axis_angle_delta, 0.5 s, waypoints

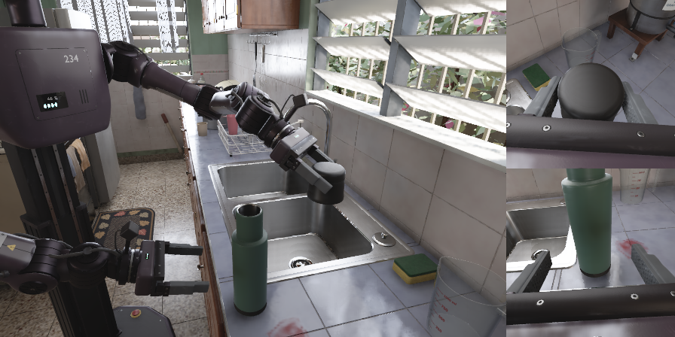R 580 -50 131, 68 69 -25, 71 -70 0, 100. L 783 136 308, 85 0 -53, 1 -100 1, 71. Camera 929 -416 569, -47 79 -40, 86 51 0

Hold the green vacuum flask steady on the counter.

right position: 7.4 7.3 -2.9; rotation: -0.77 0.28 -0.57 0.9
left position: -8.3 -7.3 1.1; rotation: 0.00 0.00 1.00 6.5; gripper: 6.2
